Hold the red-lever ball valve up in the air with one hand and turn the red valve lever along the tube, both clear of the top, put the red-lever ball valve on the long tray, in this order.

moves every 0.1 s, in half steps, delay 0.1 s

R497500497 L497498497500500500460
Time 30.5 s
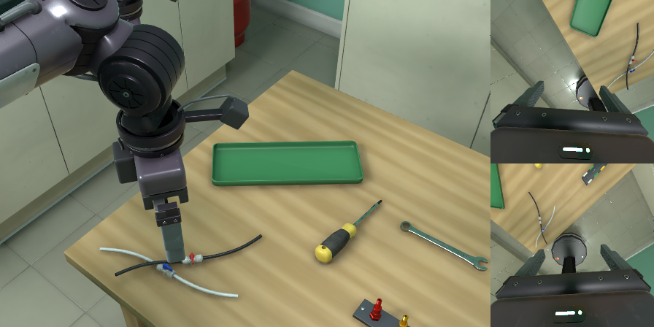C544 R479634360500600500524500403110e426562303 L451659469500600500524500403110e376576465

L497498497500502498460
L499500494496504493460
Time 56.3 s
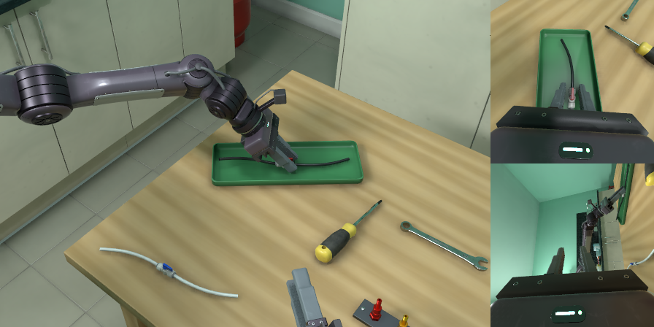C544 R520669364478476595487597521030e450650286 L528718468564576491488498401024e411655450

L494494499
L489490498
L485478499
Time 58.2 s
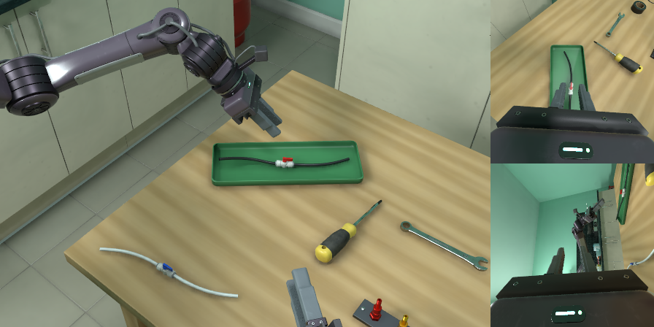C544 R520669364478476595487597521030e450650286 L518694469564576491488498401024e401657459

hold
hold
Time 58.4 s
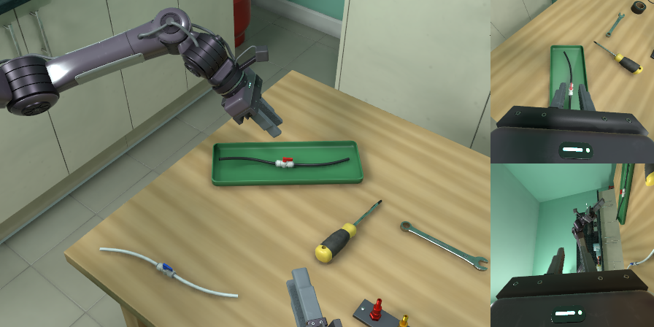C544 R520669364478476595487597521030e450650286 L519694469564576491488498401024e402657459

hold
hold
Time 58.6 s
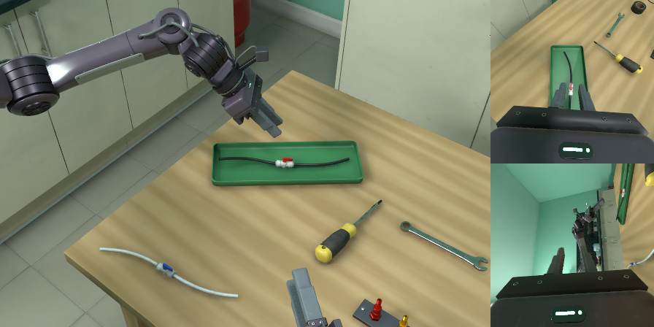C544 R520669364478476595487597521030e450650286 L519694469564576491488498401024e402657459

hold
L498498498
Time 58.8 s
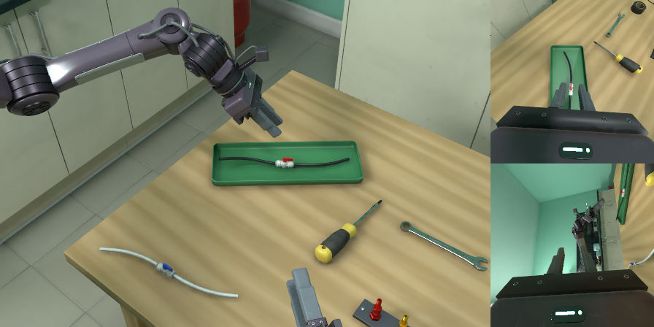C544 R520669364478476595487597521030e450650286 L519694469564576491488498401024e402657459

hold
hold
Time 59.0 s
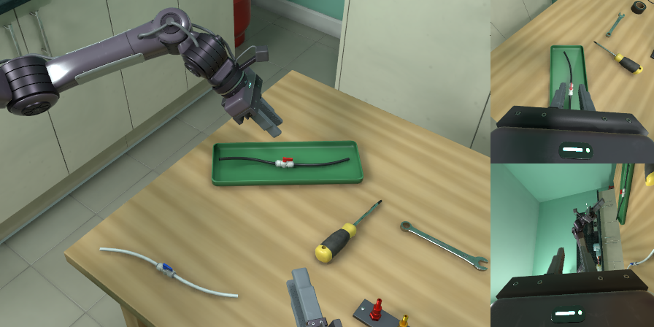C544 R520669364478476595487597521030e450650286 L519694469564576491488498401024e402657459

done
